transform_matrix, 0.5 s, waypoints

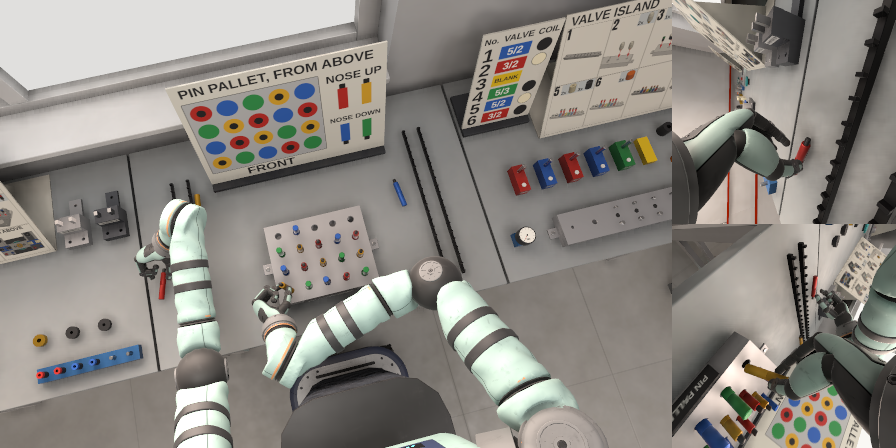R 389 97 83, 59 -52 -61, 48 84 -24, 2, tips 13 28 104, 14 48 106, 6 37 56. L 490 357 30, -51 11 -85, -24 -97 1, 13, tips 13 -21 105, 13 -57 105, 5 -36 63. Base. Camera 240 21 1088, 25 -6 -97, -24 -97 0
right matrix: -0.642 0.485 0.594 0.389 0.153 0.840 -0.521 0.097 -0.752 -0.243 -0.613 0.083; gripper: 0.002; thumb: 0.013 0.028 0.104; index: 0.014 0.048 0.106; middle: 0.006 0.037 0.056
left matrix: 0.828 -0.237 -0.508 0.490 -0.210 -0.971 0.112 0.357 -0.520 0.014 -0.854 0.030; gripper: 0.013; thumb: 0.013 -0.021 0.105; index: 0.013 -0.057 0.105; middle: 0.005 -0.036 0.063
base: 0.000 0.000 0.000

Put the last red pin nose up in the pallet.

right matrix: -0.570 0.500 0.652 0.386 0.279 0.864 -0.419 0.091 -0.772 -0.057 -0.633 0.072; gripper: 0.000; thumb: 0.014 0.034 0.103; index: 0.014 0.043 0.104
left matrix: 0.829 -0.237 -0.506 0.489 -0.216 -0.971 0.101 0.357 -0.515 0.025 -0.857 0.011; gripper: 0.005; thumb: 0.013 -0.027 0.105; index: 0.012 -0.053 0.105; middle: 0.005 -0.037 0.062
